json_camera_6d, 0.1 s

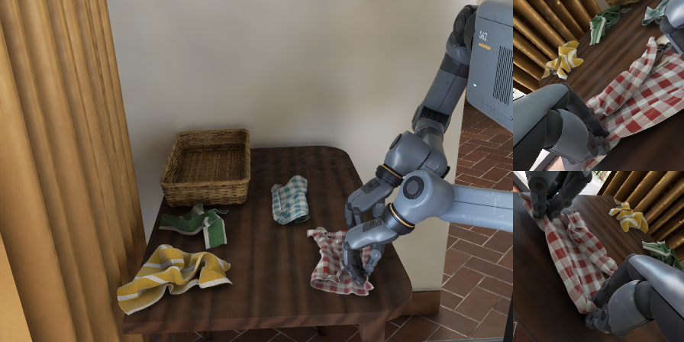R 253 151 1208, 4 92 40, -96 14 -23, 0, tips 17 35 125, 24 51 125, 6 51 126, -13 49 121. L 215 203 1051, 4 92 40, 97 6 -24, 0, tips 16 -39 124, 24 -51 125, 6 -49 125, -13 -47 121. Base. Camera 648, -4 -92 -40
{"right": {"position": [0.253, 0.151, 1.208], "rotation": [0.263, 0.378, -0.888, -0.964, 0.136, -0.227], "gripper": 0.000, "thumb": [0.017, 0.035, 0.125], "index": [0.024, 0.051, 0.125], "middle": [0.006, 0.051, 0.126], "ring": [-0.013, 0.049, 0.121]}, "left": {"position": [0.215, 0.203, 1.051], "rotation": [0.244, -0.398, 0.884, 0.969, 0.065, -0.238], "gripper": 0.000, "thumb": [0.016, -0.039, 0.124], "index": [0.024, -0.051, 0.125], "middle": [0.006, -0.049, 0.125], "ring": [-0.013, -0.047, 0.121]}, "base": [0.000, 0.000, 0.000]}

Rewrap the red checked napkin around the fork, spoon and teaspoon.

{"right": {"position": [0.253, 0.150, 1.209], "rotation": [0.263, 0.378, -0.888, -0.964, 0.137, -0.227], "gripper": 0.000, "thumb": [0.019, 0.058, 0.117], "index": [0.023, 0.038, 0.120], "middle": [0.006, 0.044, 0.122], "ring": [-0.013, 0.048, 0.121]}, "left": {"position": [0.215, 0.204, 1.052], "rotation": [0.244, -0.398, 0.884, 0.969, 0.065, -0.238], "gripper": 0.000, "thumb": [0.020, -0.062, 0.115], "index": [0.023, -0.036, 0.119], "middle": [0.006, -0.041, 0.122], "ring": [-0.012, -0.047, 0.121]}, "base": [0.000, 0.000, 0.000]}
